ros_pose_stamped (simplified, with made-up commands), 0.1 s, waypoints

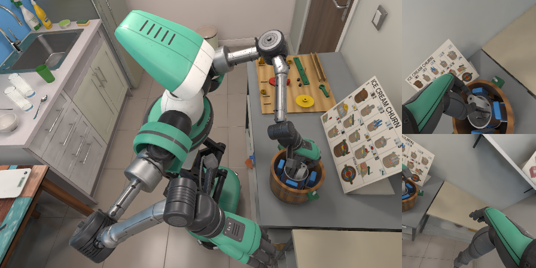R 348 -415 430, 0 0 -100, 100 -1 0, 96, tips 15 -12 123, 21 106 124, 4 106 125, -13 107 122, -28 104 102. L 496 -57 208, 0 0 -100, -97 -25 0, 7, tips 16 -32 124, 16 -62 126, 7 -45 63, -11 -42 56, -22 -42 51. Base. Camera 368 -540 1004, -29 53 -80, 94 32 -13
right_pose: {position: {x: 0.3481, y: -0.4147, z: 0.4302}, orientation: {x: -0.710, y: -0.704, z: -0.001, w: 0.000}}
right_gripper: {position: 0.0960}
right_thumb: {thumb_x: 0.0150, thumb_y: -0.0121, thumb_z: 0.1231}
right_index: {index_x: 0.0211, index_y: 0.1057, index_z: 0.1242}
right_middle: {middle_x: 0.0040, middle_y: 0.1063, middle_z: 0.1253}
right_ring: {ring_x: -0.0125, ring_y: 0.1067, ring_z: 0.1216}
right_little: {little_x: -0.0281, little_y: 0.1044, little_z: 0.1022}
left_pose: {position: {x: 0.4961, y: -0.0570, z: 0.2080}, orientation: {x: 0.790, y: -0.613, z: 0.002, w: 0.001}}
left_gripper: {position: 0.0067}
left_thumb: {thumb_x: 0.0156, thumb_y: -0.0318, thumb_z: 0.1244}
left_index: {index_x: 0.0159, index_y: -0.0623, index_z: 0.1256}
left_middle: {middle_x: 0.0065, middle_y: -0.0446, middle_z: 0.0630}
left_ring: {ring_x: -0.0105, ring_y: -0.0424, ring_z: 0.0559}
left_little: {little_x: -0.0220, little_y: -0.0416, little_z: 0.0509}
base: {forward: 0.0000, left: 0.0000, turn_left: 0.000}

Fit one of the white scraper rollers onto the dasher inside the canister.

right_pose: {position: {x: 0.3480, y: -0.4140, z: 0.4300}, orientation: {x: -0.707, y: -0.707, z: 0.000, w: 0.000}}
right_thumb: {thumb_x: 0.0149, thumb_y: -0.0120, thumb_z: 0.1231}
left_pose: {position: {x: 0.4958, y: -0.0573, z: 0.2005}, orientation: {x: 0.790, y: -0.613, z: 0.003, w: 0.001}}
left_gripper: {position: 0.0000}
left_thumb: {thumb_x: 0.0170, thumb_y: -0.0434, thumb_z: 0.1213}
left_index: {index_x: 0.0174, index_y: -0.0513, index_z: 0.1224}
left_middle: {middle_x: 0.0065, middle_y: -0.0446, middle_z: 0.0629}
left_ring: {ring_x: -0.0108, ring_y: -0.0426, ring_z: 0.0555}
left_little: {little_x: -0.0212, little_y: -0.0407, little_z: 0.0516}
base: {forward: 0.0001, left: -0.0003, turn_left: 0.000}
